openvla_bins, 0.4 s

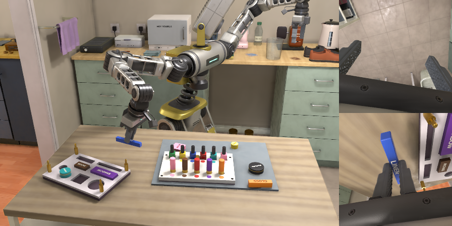R -152 95 1303, -28 79 55, -48 38 -79, 13. L 668 -388 1802, 2 91 41, 61 -34 71, 110. Base. Camera 738, -2 -91 -42

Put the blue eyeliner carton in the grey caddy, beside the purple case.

81 152 101 128 130 131 25 128 128 128 128 128 128 255 128 128 128
